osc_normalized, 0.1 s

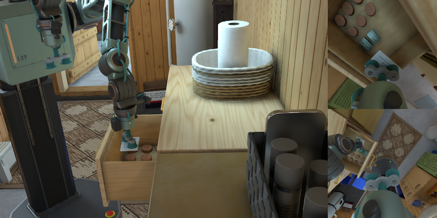R 459 -70 1144, 0 0 -100, 0 -100 0, 40. L 562 66 867, 0 0 -100, 97 -23 0, 0. Camera 1384 -457 1452, -69 57 -44, 66 75 -6

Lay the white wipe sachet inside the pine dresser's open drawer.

[0.000, 0.000, 0.000, 0.000, 0.000, 0.000, -1.00, 0.000, -0.006, -0.143, -0.001, -0.003, -0.030, 1.00]
